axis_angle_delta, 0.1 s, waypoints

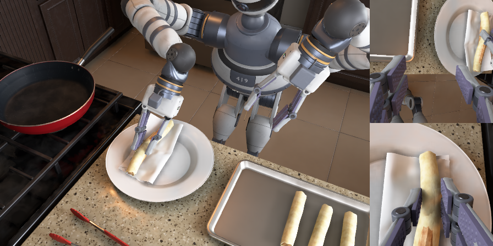R 580 -90 967, 60 -14 -78, 4 -98 21, 22. L 493 167 1113, 26 -39 -88, 10 -90 42, 60. Camera 1048 256 1606, -64 -32 -70, -45 89 0

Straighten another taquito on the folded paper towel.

right position: 0.2 -0.1 -1.2; rotation: -0.15 0.88 -0.44 2.8; gripper: 2.2
left position: 0.0 0.0 0.0; rotation: -0.71 0.15 0.69 0.5
